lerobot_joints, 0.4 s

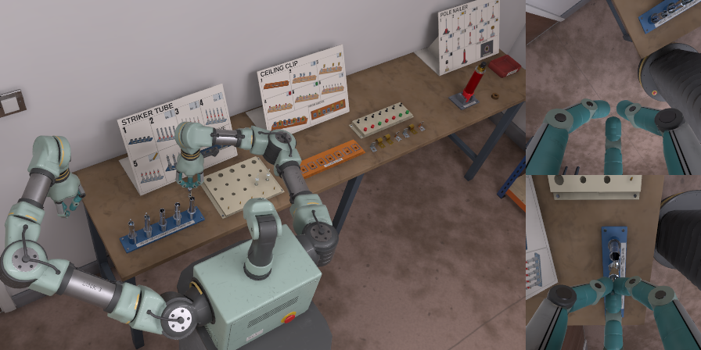R joints 87 20 -78 90 131 -125 -37, 522 -69 208, 0 0 -100, -87 50 0, 1, tips 0 -9 147, 7 4 146, -7 4 146. L joints 131 51 -111 93 -108 125 -94, 471 332 388, 0 0 -100, 0 -100 0, 9, tips 0 13 147, 11 -6 146, -11 -6 147. Torso joints 365. Base. Camera -476 455 1687, 48 -40 -78, -52 -85 11
{"right_j1.pos": 87.1, "right_j2.pos": 20.3, "right_j3.pos": -78.4, "right_j4.pos": 90.2, "right_j5.pos": 131.2, "right_j6.pos": -125.3, "right_j7.pos": -36.5, "right_grip.pos": 0, "right_thumb_x.pos": 0.0, "right_thumb_y.pos": -8.8, "right_thumb_z.pos": 146.6, "right_index_x.pos": 6.8, "right_index_y.pos": 4.1, "right_index_z.pos": 146.1, "right_middle_x.pos": -7.0, "right_middle_y.pos": 4.1, "right_middle_z.pos": 146.1, "left_j1.pos": 130.8, "left_j2.pos": 50.8, "left_j3.pos": -111.3, "left_j4.pos": 92.7, "left_j5.pos": -108.4, "left_j6.pos": 124.5, "left_j7.pos": -94.2, "left_grip.pos": 7, "left_thumb_x.pos": 0.0, "left_thumb_y.pos": 12.8, "left_thumb_z.pos": 146.8, "left_index_x.pos": 11.1, "left_index_y.pos": -6.5, "left_index_z.pos": 146.4, "left_middle_x.pos": -10.9, "left_middle_y.pos": -6.4, "left_middle_z.pos": 146.5, "t1.pos": 364.8, "forward.pos": 0.0, "left.pos": 0.0, "turn_left.pos": 0.0}

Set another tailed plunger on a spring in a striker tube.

{"right_j1.pos": 87.6, "right_j2.pos": 6.8, "right_j3.pos": -79.2, "right_j4.pos": 80.7, "right_j5.pos": 129.0, "right_j6.pos": -123.9, "right_j7.pos": -33.5, "right_grip.pos": 0, "right_thumb_x.pos": 0.0, "right_thumb_y.pos": -4.9, "right_thumb_z.pos": 144.7, "right_index_x.pos": 1.1, "right_index_y.pos": 0.3, "right_index_z.pos": 143.2, "right_middle_x.pos": -1.6, "right_middle_y.pos": 1.3, "right_middle_z.pos": 142.8, "left_j1.pos": 130.9, "left_j2.pos": 50.7, "left_j3.pos": -111.3, "left_j4.pos": 92.6, "left_j5.pos": -108.3, "left_j6.pos": 124.7, "left_j7.pos": -94.2, "left_grip.pos": 7, "left_thumb_x.pos": 0.0, "left_thumb_y.pos": 12.9, "left_thumb_z.pos": 146.5, "left_index_x.pos": 11.3, "left_index_y.pos": -6.7, "left_index_z.pos": 146.6, "left_middle_x.pos": -11.1, "left_middle_y.pos": -6.6, "left_middle_z.pos": 146.7, "t1.pos": 363.8, "forward.pos": 0.0, "left.pos": 0.0, "turn_left.pos": 0.0}
